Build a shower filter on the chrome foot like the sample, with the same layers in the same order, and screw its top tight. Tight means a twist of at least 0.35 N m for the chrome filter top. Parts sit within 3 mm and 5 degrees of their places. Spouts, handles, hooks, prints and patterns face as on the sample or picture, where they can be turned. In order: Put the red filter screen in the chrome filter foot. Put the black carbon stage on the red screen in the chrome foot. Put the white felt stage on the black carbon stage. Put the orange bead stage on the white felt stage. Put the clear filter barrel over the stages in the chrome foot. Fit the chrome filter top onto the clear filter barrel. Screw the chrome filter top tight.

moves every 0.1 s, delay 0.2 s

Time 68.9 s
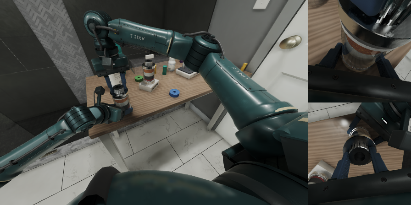C542 R460566337500600500409500459042e532528327 L459593338530556578593500464072e387581249 E477542

R500500500500558501500
R500500500500558501500
R500500499500558500500
R499500499500558500500
R499500500500557500500
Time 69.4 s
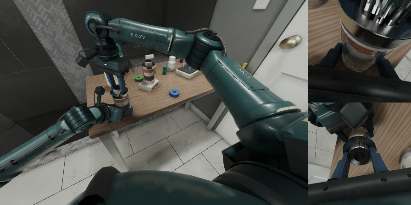C542 R460566337500600499418500558042e533526327 L459593338530556578593500465072e387581249 E477542

R500500500500557501500
R500500500501558501500e502492499
R500500500501558500500
R500500500500558500500
R500500500500558500500
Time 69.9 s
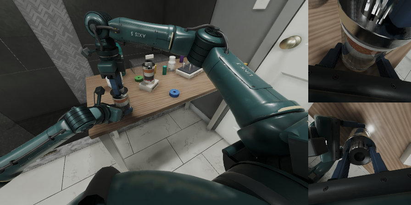C542 R460566337500600500509500600042e533524326 L459593338530556578594500465072e387581249 E477542

R500500500500557500500
R500500500501557500500
R500500500501558500500
R500500500500558500500
R500500501500558500500e500490496
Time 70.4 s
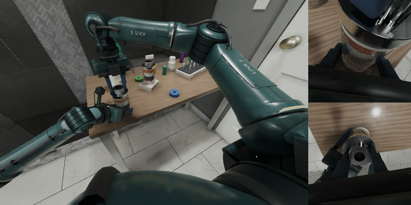C542 R460566337500600500590500543042e534521326 L459593338530556578594500465072e387581249 E477542

R500500500501558500500
R500500500501558500500
R500500500500557500500
R501500501500557500500
R501500501500553500500
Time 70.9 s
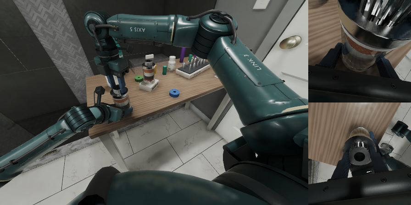C542 R460566337500600500582500443042e534516324 L459593338530556577593500465072e387581249 E477542

R501500500501546500500
R500500500501529499500
R500500500
R501500501500502500500
hold
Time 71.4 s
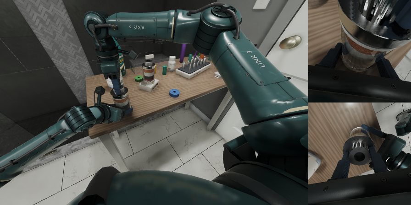C542 R460566337500600500522500402042e534513323 L459593338530556577593500464072e387581249 E477542

hold
R500500500500496499513
R500500500500489499500
R499500500500471500500
R500500500500453500500
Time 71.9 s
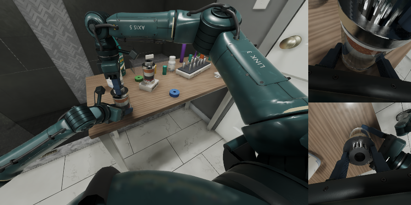C542 R460566337500600500525500403052e534513323 L459593338529556577593500464072e387581249 E477542

R500500500500444500500
R500500499500443499500
R499500499500442500500
R500500500500442500500
R500500500500443500500
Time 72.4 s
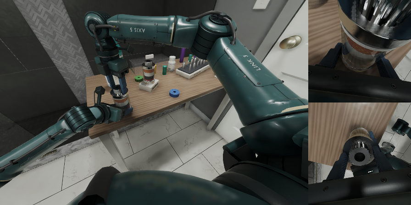C542 R460566337500600500590500457055e534517324 L459593338529556577594500465072e387581249 E477542

R500500500500443499500
R500500500500442499500
R499500500499442500500
R500500500499442500500
R500500500500442500500e500502501
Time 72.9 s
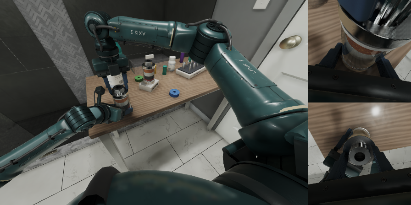C542 R460566337500600500583500556055e533521326 L459593338529556577594500465072e387581249 E477542

R500500500500442500500
R500500500500443500500
R500500500500443499500
R500500499500442499500
R499500499499442500500
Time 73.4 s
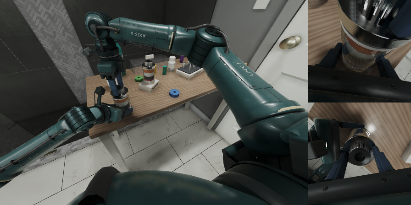C542 R460566337499600500493500600055e533523326 L459593338529556577594500465072e387581249 E477542

R500500500499442500500
R500500500500443500500
R500500500500443499500
R500500500500442499500
R499500500500442500500
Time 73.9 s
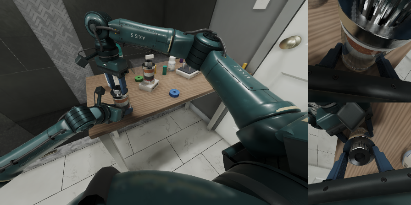C542 R460566337500600500410500545055e533526327 L459593338529556577594500465072e387581249 E477542

R500500500499442500500
R500500500499443499500
R500500500500443499500
R500500500500446500500
R500500500500465500500
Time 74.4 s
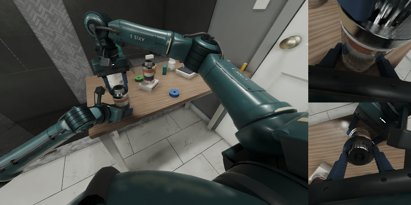C542 R460566337501600500416500445055e532528327 L459593338529556577594500465072e387581249 E477542

hold
R500500500500498500500
hold
hold
R500500500500508500482
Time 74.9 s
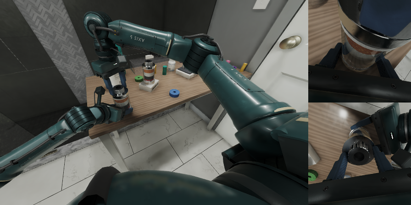C542 R460566337500600500446500416055e532529327 L459593338529556577594500465072e387581249 E477542

R500500500500518500500
R500500500500535500500
R500500500500549500500
R499500499500556500500e500495499
R500500499500557500500
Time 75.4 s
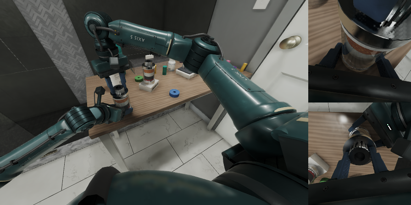C542 R460566337500600500419500441042e532529327 L459593338530556577593500464072e387581249 E477542

R500500499501557501500
R500500500500558501500
R500501500500558500500
R499501500500558500500
R499500499501557500500e501493498
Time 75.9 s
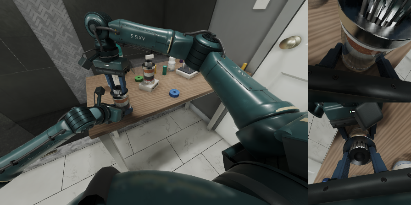C542 R460566337500600499408500539042e532527327 L459593338530556578593500465072e387581249 E477542

R500501500501557500500
R500501500500558501500
R500501500500558501500
R500501500500558500500
R499500500501558500500
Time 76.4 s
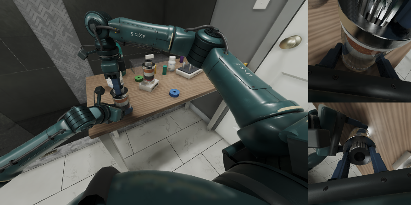C542 R460566337499600499487501599042e533524326 L459593338530556577594500465072e387581249 E477542

R500501500500558500500
R500501500500557500500
R500501500500557500500
R500501500500558500500e501489497
R500501500500558500500
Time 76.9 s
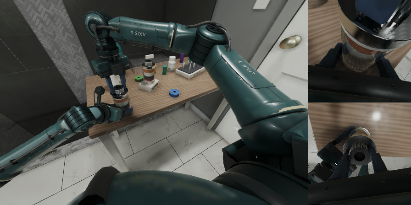C542 R460566337499600500579501561042e534522326 L459593338530556577594500465072e387581249 E477542

R500501500500558500500
R500501500500558500500
R500501500500557500500
R500501500500557500500
R500501500500557500500
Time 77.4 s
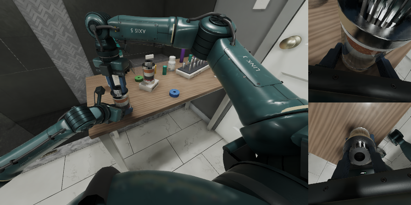C542 R460566337499600500592501462042e534517325 L459593338529556577593500465072e387581249 E477542

R500501500500554500500
R500501500500547500500
R500500500500529500500
R500500500500511500500
hold
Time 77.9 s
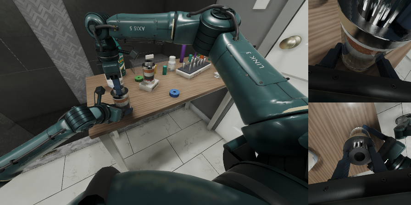C542 R460566337500600500526500403042e534514323 L459593338529556577593500464072e387581249 E477542

hold
R500500500500496500513
R500500500500489500500
R500500500500471499500
R500500500500454499500
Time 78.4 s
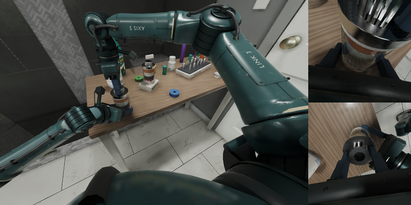C542 R460566337500600500526500403049e534513323 L459593338529556577593500465072e387581249 E477542

R500500500499445500500
R500500500499443500500
R500500500500442500500
R500500500500442500500
R500501500500442500500
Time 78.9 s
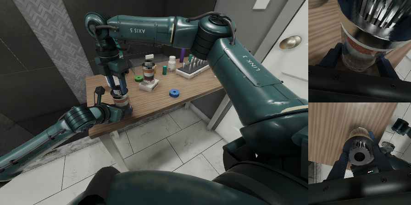C542 R460566337500600500590500457055e534517324 L459593338529556577594500465072e387581249 E477542

R499500500500442500500
R500500500500443499500
R500500500500443499500
R500500500499442500500
R500500500499442500500
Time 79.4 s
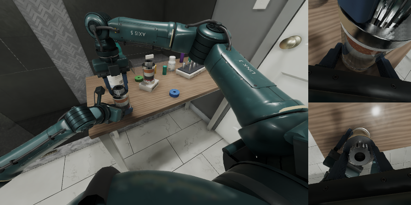C542 R460566337500600500583500556055e533521326 L459593338529556577594500465072e387581249 E477542

R500500500500443500500
R500500500500443500500
R500500500500442499500
R500500500500442500500e500500500
R500500499499442500500
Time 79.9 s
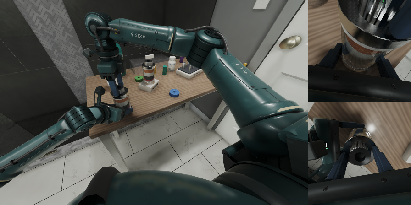C542 R460566337500600499494501600055e533524327 L459593338529556577594500465072e387581249 E477542

R500500500499442500500
R499500500500442499500
R500500500500443500500
R500500500500443500500
R500500501500442500500
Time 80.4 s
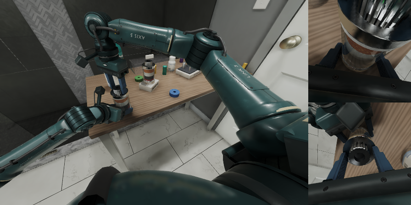C542 R460566337500600500410500544055e532526327 L459593338529556577594500465072e387581249 E477542

R499500500500442499500
R500500500500443499500
R500500500500443499500
R500500500499446500500
R500500499499465500500
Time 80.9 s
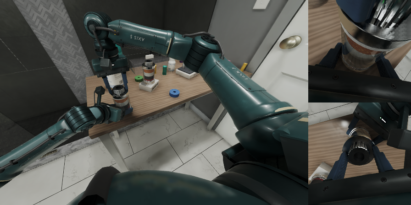C542 R460566337500600500416500445055e532528327 L459593338529556577594500465072e387581249 E477542

R501500500500486500500
R500500500
hold
R500500500500502500483
R500500500500508500500
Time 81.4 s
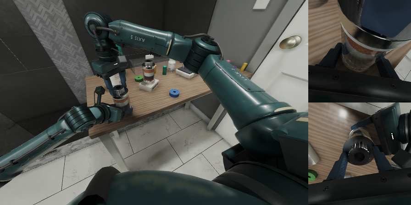C542 R460566337500600500446500416055e532529327 L459593338529556577594500465072e387581249 E477542

R500500500500518500500
R500500499500534500500
R500500499500549500500 L500500500
R500500500500556500495
R500500500500557501500
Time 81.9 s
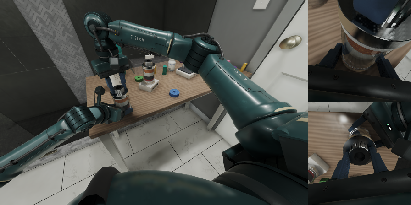C542 R460566337500600500420500440042e532529327 L459593338530556578593500464072e387581249 E477542

R500500500500557501500
R500500500500558500500e501494499
R499500500500558500500
R500500499501558500500
R500500500501558501500
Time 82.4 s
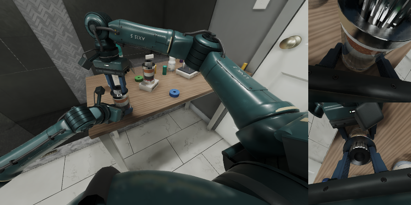C542 R460566337500600499408501539042e532527327 L459593338530556577593500465072e387581249 E477542

R500501500500558501500
R500501500500557500500
R500500500500557500500
R500500500501558500500
R500501500501558500500
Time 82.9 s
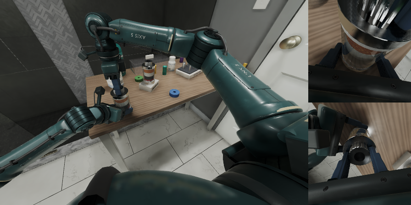C542 R460566337500600499487501599042e533525327 L459593338530556577593500465072e387581249 E477542

R500501500501558500500e501492498
R500501500500558500500
R500501500500558500500
R500501500500557500500
R500501500501557500500
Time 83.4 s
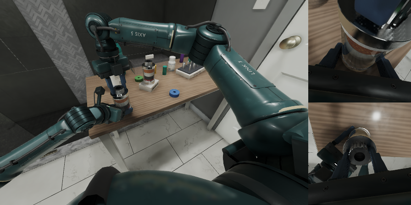C542 R460566337499600500579501561042e534522326 L459593338530556577593500465072e387581249 E477542

R500501500500558500500
R500501500500558500500
R500501500500558500500
R500501500500557500500e499489496
R500501500500557500500
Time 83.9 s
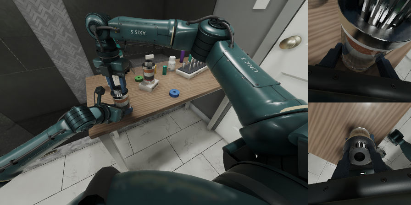C542 R460566337499600500593501462042e534519325 L459593338529556577593500464072e387581249 E477542

R500501500500554500500
R500501500500548500500
R500501500500529499500
R500500500500511499500
hold
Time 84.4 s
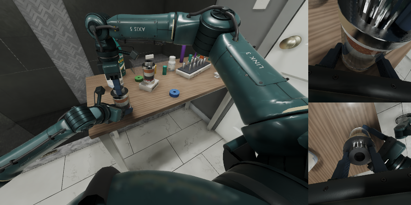C542 R460566337500600500525500403042e534514323 L459593338529556577593500464072e387581249 E477542

hold
R501501500500496500513
R501501500500489500500
R500500500500471499500
R499499500500453499500
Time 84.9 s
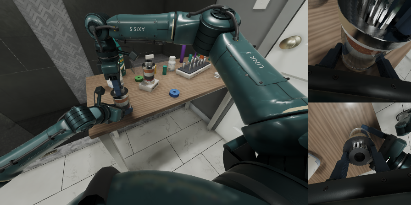C542 R460567337500600500525500403052e534514323 L459593338529556577593500464072e387581249 E477542

R499499500499444500500
R500500500499443500500
R500500500500443500500
R500500500500442500500
R500500500500442499500
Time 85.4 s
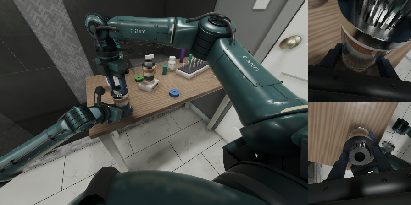C542 R460566337500600500590500456055e534517325 L459593338529556577593500465072e387581249 E477542

R500500500500442500500
R500501499500442500500
R500500500500443500500
R500500500500443499500
R500500500499442499500
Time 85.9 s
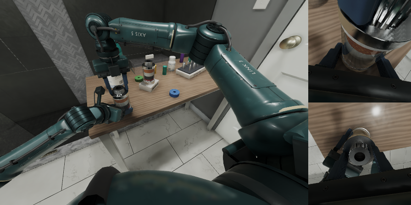C542 R460567337499600500583500556055e534521326 L459593338529556577594500465072e387581249 E477542

R500500500499442500500
R500500500500442500500
R500500500500443500500
R499500500500443500500
R500500500500442500500
